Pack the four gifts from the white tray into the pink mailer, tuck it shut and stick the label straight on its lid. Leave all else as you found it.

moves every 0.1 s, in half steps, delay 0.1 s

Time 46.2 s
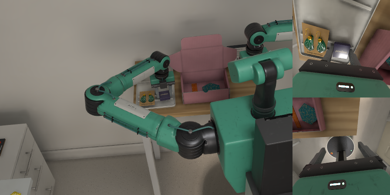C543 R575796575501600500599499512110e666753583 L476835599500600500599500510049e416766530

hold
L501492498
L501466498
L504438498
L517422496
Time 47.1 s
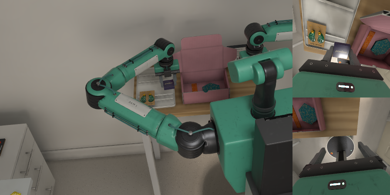C543 R575796575501600500599499512110e666753583 L488816599499600500600501507049e421757535

L608480519500508500500e564476573
L609486523500508500500e571480574
L601488521500508500500e569486567
L565492514e546494542
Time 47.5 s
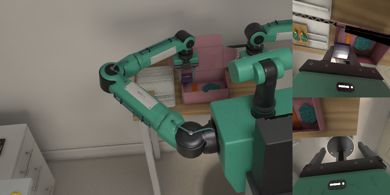C543 R575796575501600500599499512110e666753583 L510813604499600500600501501049e435753550

L526496504501502498500e520498517
hold
L497498497
hold
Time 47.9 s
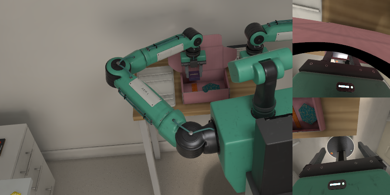C543 R575796575501600500599499512110e666753583 L513812604500600500600500500049e437752552

hold
hold
L500526497
L500556497
L498572499
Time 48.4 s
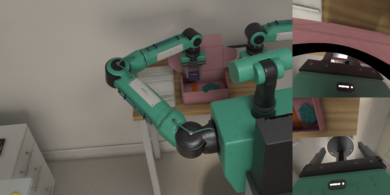C543 R575796575501600500599499512110e666753583 L513816604500600500600500500049e437755552

L498570499
L500566497
L500558497e505524510
L500542497
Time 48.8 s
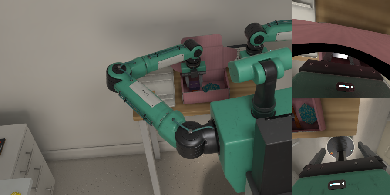C543 R575796575501600500599499512110e666753583 L512831604500600500600500500049e437761554

L501526498
L501510498
L500502500500500500509
hold
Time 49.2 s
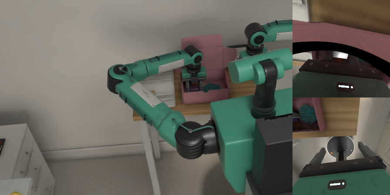C543 R575796575501600500599499512110e666753583 L512836604500600500600500500049e437763554

L500496497
hold
hold
hold
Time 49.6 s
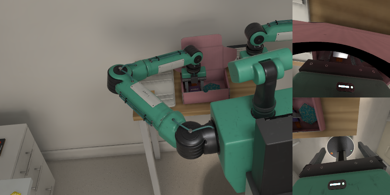C543 R575796575501600500599499512110e666753583 L512836604500600500600500500058e437763554

L501454498
L501410498
L497388497e499450486
L485398493e493456481
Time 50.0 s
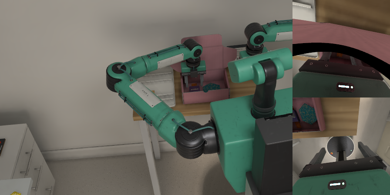C543 R575796575501600500599499512110e666753583 L512821604500600500600500500058e436757552

L448436487e467478461
L412478477500500500525e442506442
L390506471e432518428
L387516471
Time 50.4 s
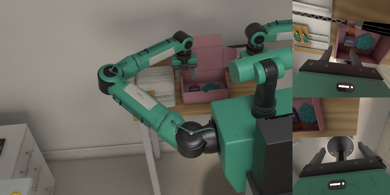C543 R575796575501600500599499512110e666753583 L497814601500600500600500500058e426755541

L390524471
L393532474
L395538475e452530427
L395540475500502500500e458528427
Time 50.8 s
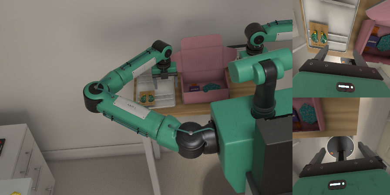C543 R575796575501600500599499512110e666753583 L474820595500600500600500500083e414762525

L396540474
L403538475
L439524485
hold
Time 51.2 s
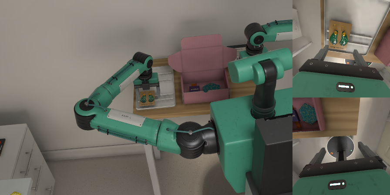C543 R575796575501600500599499512110e666753583 L455828591500600500600500499083e407768511

L503498500499500502500
hold
hold
hold
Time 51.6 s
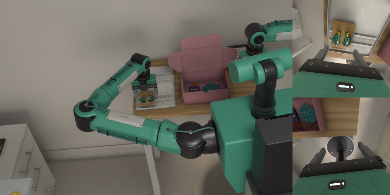C543 R575796575501600500599499512110e666753583 L455828591500600500600500499083e407768512

L501518498
L503536500500498500497
L504542498
L501532498
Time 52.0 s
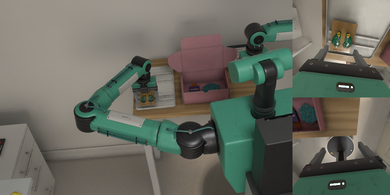C543 R575796575501600500599499512110e666753583 L455834591500600499600500500080e407770512

L501516498
L501504498
hold
L501498498500500500497
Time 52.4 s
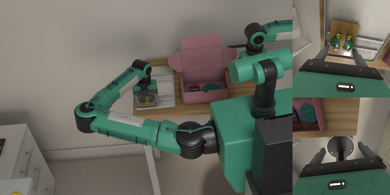C543 R575796575501600500599499512110e666753583 L455837591500600500600500500080e407770512

hold
L501496498500500500497
hold
L503498500500500500497
